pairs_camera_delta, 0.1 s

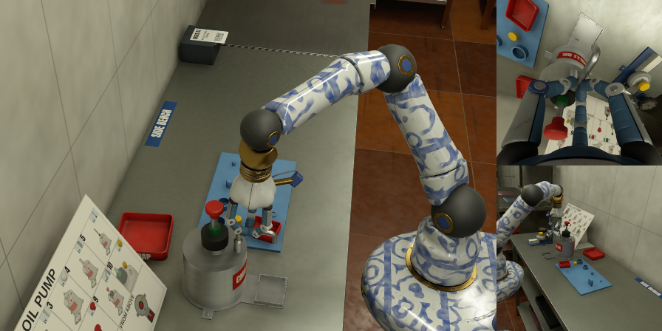R 0 128 1322, -9 77 64, -18 62 -77, 3, tips 0 -12 144, 5 6 142, -5 7 142. Base. Camera 1159, 2 -76 -65

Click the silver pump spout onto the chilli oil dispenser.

position x=-2 y=+6 z=+7 rotation rx=+0.0 ry=+0.1 rz=-0.1 grip=+38 thumb thumb_x=+0 thumb_y=+33 thumb_z=-26 index index_x=-33 index_y=-23 index_z=-38 middle middle_x=+33 middle_y=-23 middle_z=-39 | base forward=+0 left=+0 turn_left=+0.0
